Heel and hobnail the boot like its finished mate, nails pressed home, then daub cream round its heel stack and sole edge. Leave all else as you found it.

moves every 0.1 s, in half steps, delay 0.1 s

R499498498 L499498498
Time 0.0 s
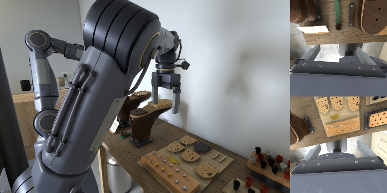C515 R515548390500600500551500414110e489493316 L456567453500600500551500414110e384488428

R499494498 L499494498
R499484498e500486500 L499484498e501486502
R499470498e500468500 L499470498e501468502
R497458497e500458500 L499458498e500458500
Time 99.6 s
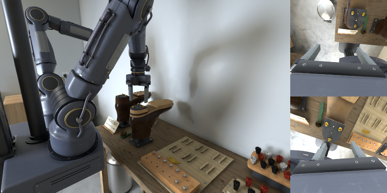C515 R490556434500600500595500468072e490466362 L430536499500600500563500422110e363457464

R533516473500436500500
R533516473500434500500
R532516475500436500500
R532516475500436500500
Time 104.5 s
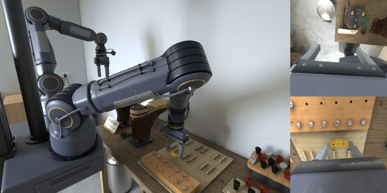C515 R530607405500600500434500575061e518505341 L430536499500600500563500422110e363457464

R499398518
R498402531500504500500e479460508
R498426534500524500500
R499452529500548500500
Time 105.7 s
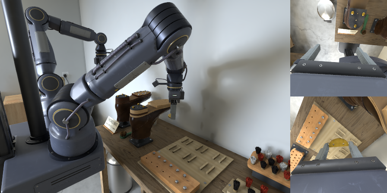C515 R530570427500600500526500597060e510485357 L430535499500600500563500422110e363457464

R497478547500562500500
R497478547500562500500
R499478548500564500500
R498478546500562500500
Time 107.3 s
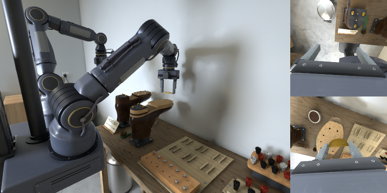C515 R530553470500600500581500441060e502487398 L430536499500600500563500422110e362457464

R500524528500540500500
R498542527501522498500e506532529
R500542516501508498500e510526515
R500532504
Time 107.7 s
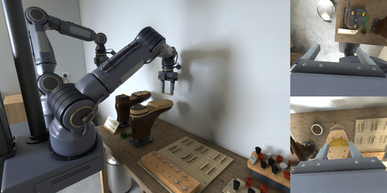C515 R530558476500600500563500422060e502491403 L430536500500600500563500422110e362457464

R499516497
hold
hold
hold
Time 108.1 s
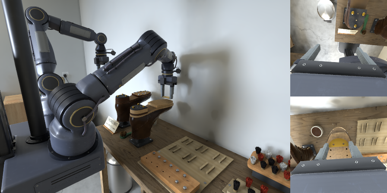C515 R530563476500600500562500422060e503492403 L430536499500600500563500422110e362457464

R499510497
R499522497
R499524497500498500500
R498518499
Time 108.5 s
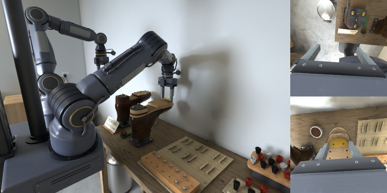C515 R530566476500600500563500422060e503493404 L430536500500600500563500422110e362457464

hold
R498502496
hold
hold
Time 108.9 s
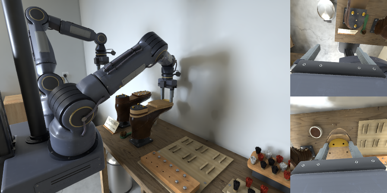C515 R530567476500600500563500423061e504494404 L430536500500600500563500422110e362457464

R499502497499500502511
hold
R499502497500500500500
hold
hold
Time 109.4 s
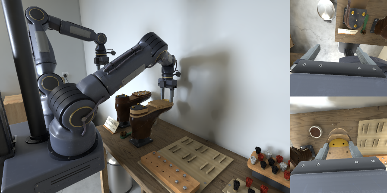C515 R530567476500600500563500422061e504494404 L430536500500600500563500422110e362457464

hold
R496500500
R497488501
R497474498500500500460
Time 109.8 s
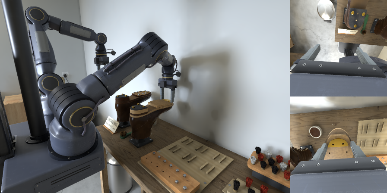C515 R530567476500600500563500422072e504494404 L430536499500600500563500422110e363457464

R496452488500500500460
R490440473500500500460
R482452445
R472476418500500500464
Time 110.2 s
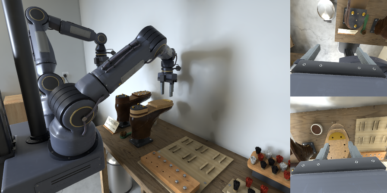C515 R528557470500600500563500422043e502486397 L430536500500600500563500422110e362457464

R469492404
R466502401
R465508402e486460415
R467508403e481466419
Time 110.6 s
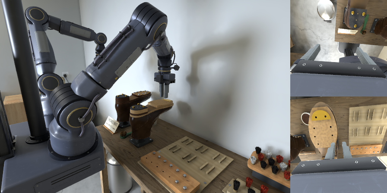C515 R520557449500600500563500422022e499474377 L430536499500600500563500422110e363457464

R467508403e474466424
R465508402
R466512405500502500500
R468520409
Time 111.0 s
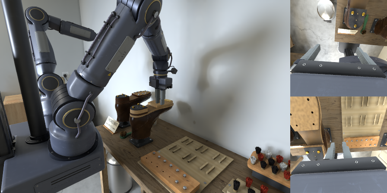C515 R513559428501600501563500422022e491467361 L430535499500600500563500422110e363457464

R471536413
R473554421
R479574441
R486586461
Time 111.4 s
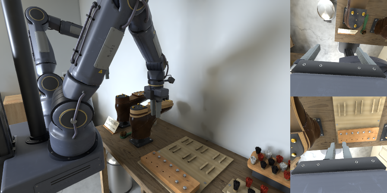C515 R508571412500600501562500422022e486464353 L430535499500600500563500422110e363457464

R492596479
R496596491
R498598496
R498598499e560552552
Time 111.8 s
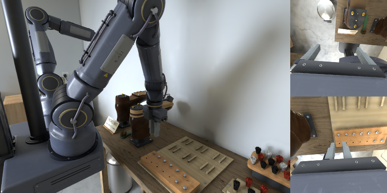C515 R507590409500600500562500422022e495469359 L430536499500600500563500422110e363457464

R497584501e550550549
R498574499
R498554499
R498532499
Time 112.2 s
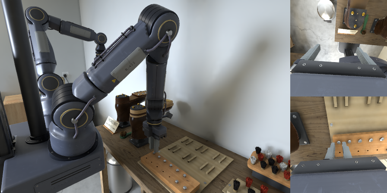C515 R507608409500600500562500422022e506480370 L430536499500600500563500422110e363457464

R500514500
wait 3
R498498499500500500479
hold
R499500497
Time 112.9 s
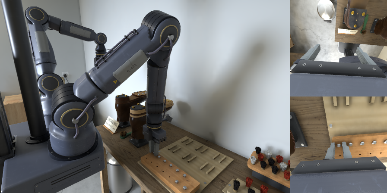C515 R507611409500600500562500422022e508483374 L430536499500600500563500422110e363457464

hold
hold
hold
hold
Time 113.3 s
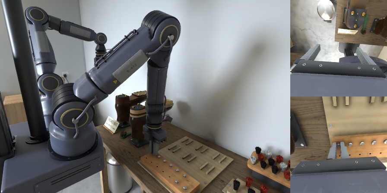C515 R507612409500600500562500422011e508483373 L430536499500600500563500422110e363457464

hold
R498490499
R498478499
R498458499
R498436499
